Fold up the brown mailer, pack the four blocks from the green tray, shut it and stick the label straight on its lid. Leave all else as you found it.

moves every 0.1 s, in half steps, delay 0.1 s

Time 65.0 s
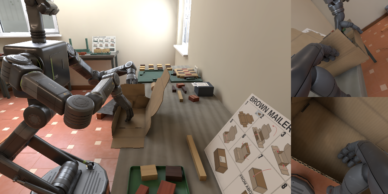C523 R463625476466594508594534499063t515508625i521588625m504585625r488580622l472582609e439576395 L472614537503589454493546588096t515511623i521397624m504399626r487395622l472398604e400604591

R486510493 L508464444492512498500t500494500m500505500r500511500l500505502
R487510492 L503468440493504500500t500495500m500503500r500505500l500503501
L501476448493500500500t500496500i500503500r500504500
R489510495 L502486457t500497500i500501500l500501501
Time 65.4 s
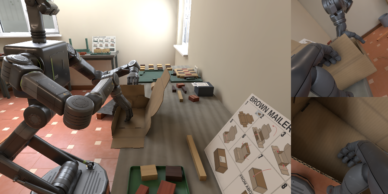C523 R463625475466594508594535499063t515508625i522589625m504584626r488580622l472582609e439576394 L474607527499586449502551586074t515499624i521410625m504410625r488408622l473407608e408604586

L502494460494500499500m499500500
L503496462496500501500
L500500461
L499504462i500497500
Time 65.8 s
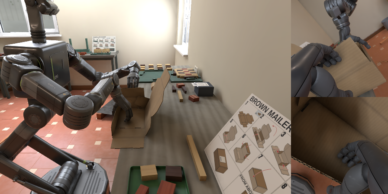C523 R463625475466594508594535499063t515508625i522589625m504584626r488580622l472582609e439576394 L475606519499584446501554584068t515496624i521413625m504412625r488410622l473410609e410606582

L497508463i500496501
L496514466m500497501
L497518471504498499500
L497518478
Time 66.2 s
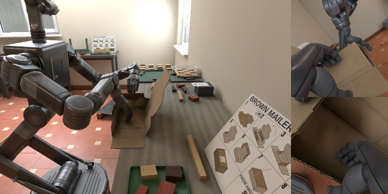C523 R463625475466594508594535499063t515508625i522589625m504584626r488580622l472582609e439576394 L475607513499584445501555584069t515496624i521411626m504412625r488410622l473410609e411607578

L497514485506500498500i500501499m500497500
L499510496m501497500
L499506506507500500500
L499506513m501497501
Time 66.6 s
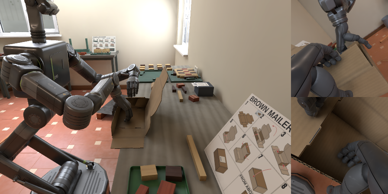C523 R463625475466594508594535499063t515508625i522589625m504584626r488580622l472582609e438576394 L475610510500585448501552585070t515496624i521410625m504411625r488410622l473410609e410608577

L498504516m500500501
L499504513
Lm500505500
Lm500506500
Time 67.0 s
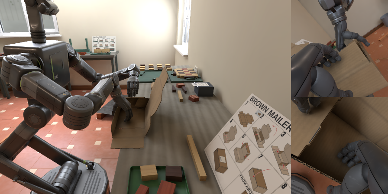C523 R463625475466594508594535499063t515508625i522589625m504584626r488580622l472582609e438576394 L475611513500586449501551586073t515496624i521410625m504405626r488410622l473410609e410607579

Lm500507500
Lm500507500
Rm500501500
Rt500495500i499502501m500506500r500506501l500506499 Lm500506500
Rt500486500i499507501m500515500r500516501l500514497 Lm500506500
Rt500481499i499515500m500519500r500521500l500518495
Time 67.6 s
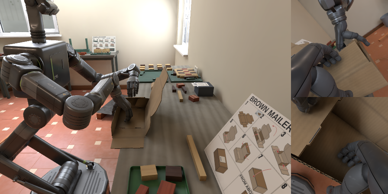C523 R462625475466594508594535499067t515506625i522589626m504586626r487584622l472586609e438576394 L475611513500586449501551586070t515496624i521410625m504410625r488410622l473410609e410607579

Rt500485498m500518499r500516499l500516494 Lm500505500
Ri500515497m501519499r500511499
Ri500518494m501520498r500510499
Ri500516494m501522498r500511498 Lm500502500
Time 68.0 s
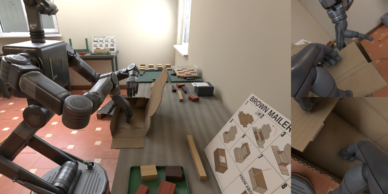C523 R461624475466594508594535499092t515489623i521597627m504594625r488598623l472602603e439576394 L474611513500586449501551586069t515496624i521410625m504413625r488410622l473410609e410607579

R504516495500500507500i500512495m500524497r499513497 Lm500501500
Rm500525497r499515497
R504518495i500504498m500527496r499515496
Ri500497501m500528495r499515496 Lm501500500
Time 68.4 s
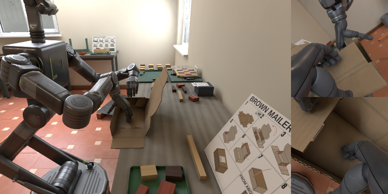C523 R461624475465594507594535499096t515488623i521612622m504597625r488603622l473603603e439576394 L474611513500586449501551586069t515496624i521410625m504413625r488410622l473410609e410607579

Ri500495502m500529495
Ri500496501m500529494 Lm501500501
Rr500501500 L503502501m500500501
Rm500528494r500493502 Lm500500501
